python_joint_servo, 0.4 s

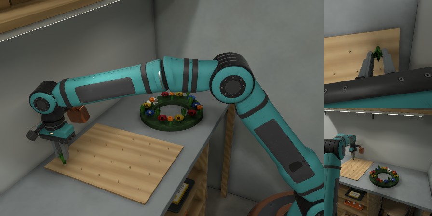R joints -33 31 70 0 79 106, 812 488 48, 0 0 -100, 96 29 0, 20. Camera 36 915 692, 53 -68 -51, -80 -60 -4
arm.servo_j([-0.578, 0.540, 1.221, -0.005, 1.374, 1.859])
arm.gripper.move(0.020)

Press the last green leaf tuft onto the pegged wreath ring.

arm.servo_j([-0.578, 0.537, 1.185, -0.005, 1.414, 1.859])
arm.gripper.move(0.000)
